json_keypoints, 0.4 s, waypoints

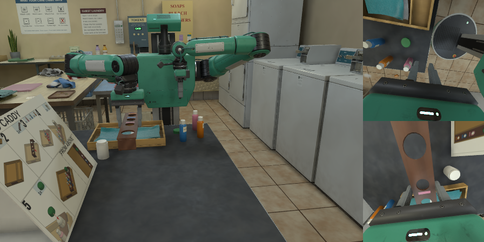R 723 -175 133, -1 0 -100, -2 -100 0, 59. L 399 46 163, -1 0 -100, -100 3 1, 26. Base. Camera 1691 -96 443, -95 11 -30, 12 99 -2
{"right": {"points": [724.1, -174.5, 253.3, 723.4, -135.2, 133.2, 721.7, -214.3, 133.4]}, "left": {"points": [399.6, 45.9, 283.1, 375.6, 47.0, 163.2, 421.9, 45.8, 162.9]}, "base": [0.0, 0.0, 0.000]}

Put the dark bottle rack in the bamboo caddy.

{"right": {"points": [644.6, -180.7, 267.8, 657.9, -149.6, 147.6, 628.3, -212.1, 148.1]}, "left": {"points": [399.6, 45.4, 283.2, 375.4, 46.7, 163.4, 421.7, 45.4, 163.0]}, "base": [0.1, 0.0, 0.000]}
